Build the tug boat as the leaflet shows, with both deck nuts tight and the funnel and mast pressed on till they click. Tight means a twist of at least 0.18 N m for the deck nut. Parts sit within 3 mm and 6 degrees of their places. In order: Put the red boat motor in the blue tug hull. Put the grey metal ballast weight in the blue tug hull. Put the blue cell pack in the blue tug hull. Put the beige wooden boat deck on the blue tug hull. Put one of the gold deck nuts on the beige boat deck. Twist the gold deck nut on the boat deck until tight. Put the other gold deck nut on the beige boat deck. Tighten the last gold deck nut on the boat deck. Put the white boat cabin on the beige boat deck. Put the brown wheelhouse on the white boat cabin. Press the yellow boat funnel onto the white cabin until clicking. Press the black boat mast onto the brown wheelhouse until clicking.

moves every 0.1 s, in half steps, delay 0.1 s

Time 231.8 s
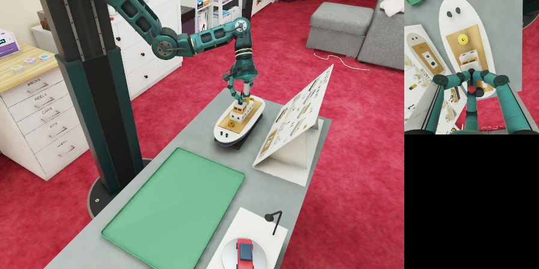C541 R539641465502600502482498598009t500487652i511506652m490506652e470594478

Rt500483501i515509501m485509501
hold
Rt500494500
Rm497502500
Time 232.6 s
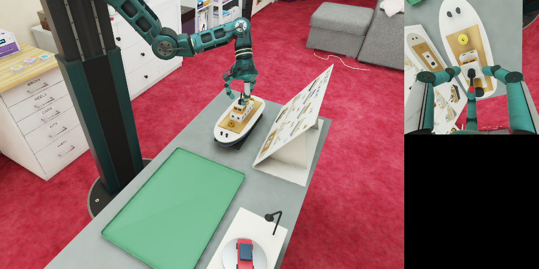C541 R539641465502600502482498598050t500467652i528516653m471517653e470594478

R498464501
R498456501
R491452502501500494500
R483452501500500487500
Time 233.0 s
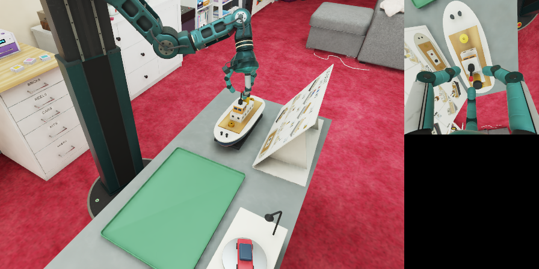C541 R539633465503600502482498598050t500467652i528516653m471517653e471594478

R466452502497500481500
R450452502497502474500
R436458504496502464500
R429462505494500455500
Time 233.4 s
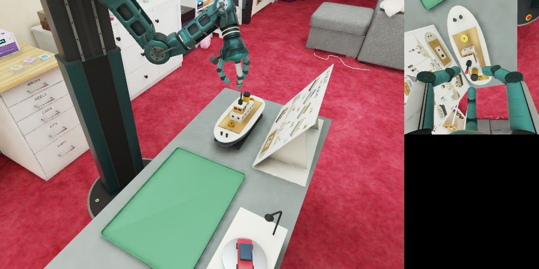C541 R531623466520598500483503598050t500467652i528516653m471517653e462599478

R431466505494500453500
R443472503494502453500
R460480502495502460500
R473488502496500467500
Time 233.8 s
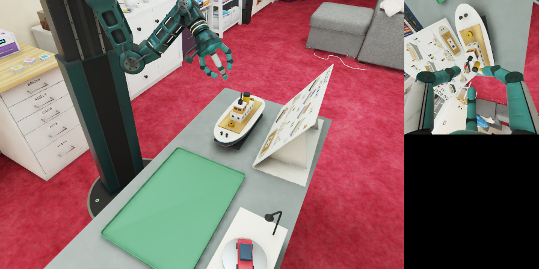C541 R519615467552586496486513598050t500467652i528516653m471517653e439609478

R488496502499500480500
R497500500
hold
hold
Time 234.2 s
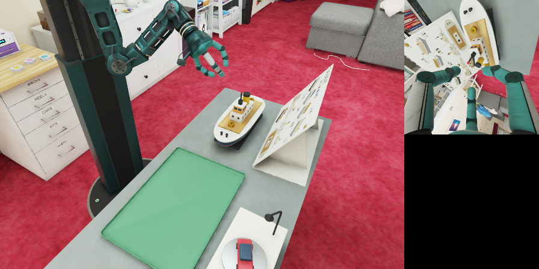C541 R517614467562579495488515598050t500467652i528516653m471517653e427611476

hold
hold
hold
hold
